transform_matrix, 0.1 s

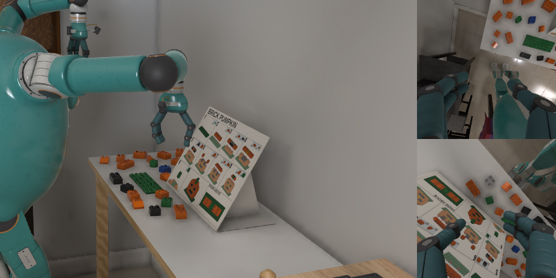R 379 -288 213, 1 1 -100, -57 82 0, 67, tips 0 -46 146, 12 38 147, -12 38 147. L 319 255 370, 0 0 -100, 0 -100 0, 68, tips 0 46 146, 12 -40 147, -12 -40 147. Base. Camera -530 -1737 681, 56 78 -26, 82 -57 4
right matrix: -0.822 -0.569 0.006 0.379 -0.569 0.822 0.006 -0.288 -0.009 0.002 -1.000 0.213; gripper: 0.067; thumb: 0.000 -0.046 0.146; index: 0.012 0.038 0.147; middle: -0.012 0.038 0.147
left matrix: 1.000 -0.001 -0.004 0.319 -0.001 -1.000 -0.004 0.255 -0.004 0.004 -1.000 0.370; gripper: 0.068; thumb: 0.000 0.046 0.146; index: 0.012 -0.040 0.147; middle: -0.012 -0.040 0.147
base: 0.000 0.000 0.000

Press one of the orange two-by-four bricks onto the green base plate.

right matrix: -0.711 -0.703 0.010 0.374 -0.703 0.711 0.001 -0.315 -0.008 -0.007 -1.000 0.164; gripper: 0.061; thumb: 0.000 -0.042 0.146; index: 0.012 0.037 0.147; middle: -0.012 0.037 0.147
left matrix: 1.000 -0.001 0.000 0.327 -0.001 -1.000 -0.001 0.289 0.000 0.001 -1.000 0.340; gripper: 0.057; thumb: 0.000 0.037 0.146; index: 0.012 -0.036 0.147; middle: -0.012 -0.036 0.147
